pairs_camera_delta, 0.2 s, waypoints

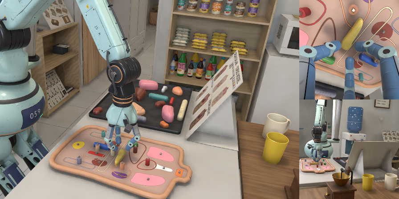R -93 144 907, -9 90 44, -97 -18 17, 29, tips 0 -25 147, 18 10 145, -19 12 146. Base. Camera 582, 8 -90 -43

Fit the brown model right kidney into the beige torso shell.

position x=+12 y=-30 z=+20 rotation rx=+0.8 ry=-5.7 rz=-2.6 grip=+11 thumb thumb_x=+0 thumb_y=-3 thumb_z=+0 index index_x=+6 index_y=+4 index_z=+1 middle middle_x=-6 middle_y=+3 middle_z=+1 | base forward=+0 left=+0 turn_left=+0.0
